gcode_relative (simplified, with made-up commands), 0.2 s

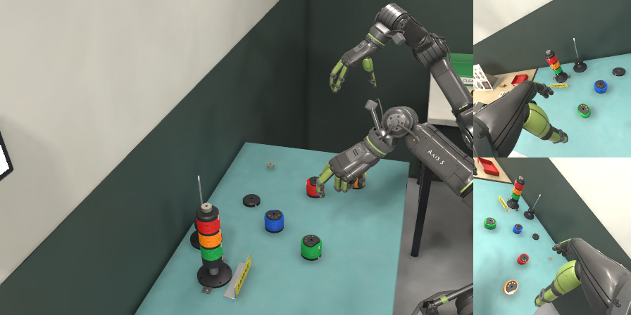R 443 -278 1158, 0 0 -100, 100 0 0, 96, tips 15 -12 123, 21 106 124, 4 106 125, -13 107 122, -28 104 102. L 584 104 1075, 2 -20 -98, -99 -12 0, 87, tips 15 4 125, 23 -98 126, 6 -99 125, -10 -40 65, -21 -39 59. Base. Camera 888 1079 1798, -5 -85 -53, -99 9 -6

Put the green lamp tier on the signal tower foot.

T1 G91 G1 X-0.1 Y0.4 Z0.1
T2 G91 G1 X12.5 Y-16.2 Z-39.2 A-3.4 B-0.7 C2.2 S89.4
